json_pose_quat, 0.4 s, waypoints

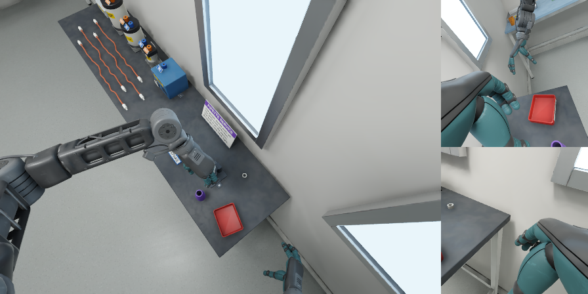R 177 -201 68, 17 38 -91, 91 -42 0, 96, tips 15 -12 123, 21 106 124, 4 106 125, -13 107 122. L 352 123 253, -10 2 -99, 29 96 -1, 49, tips 15 -15 124, 24 -79 126, 7 -79 125, -10 -40 66. Base. Camera 214 15 933, 35 10 -93, 27 -96 0
{"right": {"position": [0.177, -0.201, 0.068], "rotation": [0.118, -0.823, -0.526, -0.181], "gripper": 0.096, "thumb": [0.015, -0.012, 0.123], "index": [0.021, 0.106, 0.124], "middle": [0.004, 0.106, 0.125], "ring": [-0.013, 0.107, 0.122]}, "left": {"position": [0.352, 0.123, 0.253], "rotation": [0.051, -0.146, -0.988, -0.002], "gripper": 0.049, "thumb": [0.015, -0.015, 0.124], "index": [0.024, -0.079, 0.126], "middle": [0.007, -0.079, 0.125], "ring": [-0.010, -0.040, 0.066]}, "base": [0.000, 0.000, 0.000]}

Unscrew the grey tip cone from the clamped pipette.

{"left": {"position": [0.385, 0.115, 0.259], "rotation": [0.011, -0.563, -0.826, -0.011], "thumb": [0.015, -0.015, 0.125], "middle": [0.007, -0.078, 0.125], "ring": [-0.010, -0.040, 0.065]}}
